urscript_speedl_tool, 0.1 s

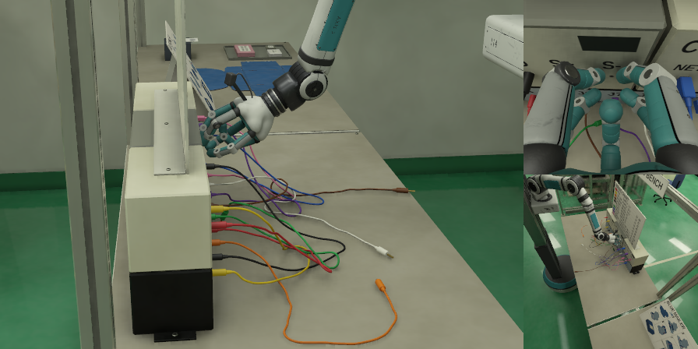R -108 539 1623, -82 55 -13, 35 67 65, 28, tips 0 -24 147, 23 -8 147, 12 16 146, 13 -17 93, -20 -6 147. Base. Camera 716, 0 35 94, 100 0 0

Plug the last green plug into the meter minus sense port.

speedl(in_tool([0.006, -0.009, -0.034, 0.00, 0.00, 0.00]), a=5)
rq_move(210)
set_thumb([0.000, 0.000, 0.000])
set_index([0.000, 0.000, 0.000])
set_middle([0.000, 0.000, 0.000])
set_ring([0.000, 0.000, 0.000])
set_little([0.000, 0.000, 0.000])
set_base([0.000, 0.000, 0.00])
